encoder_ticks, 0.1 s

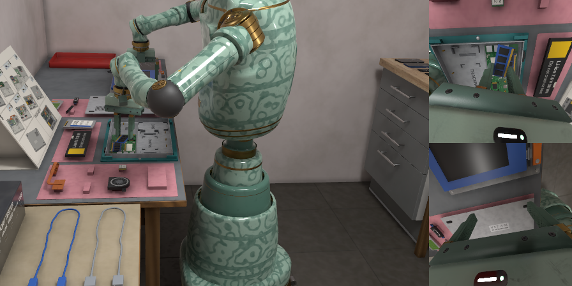R joints 38 79 -45 127 105 -102 -13, 349 -365 891, -1 -1 -100, -100 1 1, 110. L joints 65 41 -76 119 101 -117 7, 402 162 866, 4 3 -100, 96 -27 3, 29. Torso joints 318. Base. Camera 343 1557 1446, -15 -91 -40, -99 14 5
2479,2945,1531,3491,3242,884,1898,110,2792,2514,1178,3397,3198,719,2128,29,318,0,0,2048

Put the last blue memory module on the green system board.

2479,2945,1531,3491,3242,884,1897,110,2798,2493,1165,3392,3210,732,2238,26,318,0,0,2048
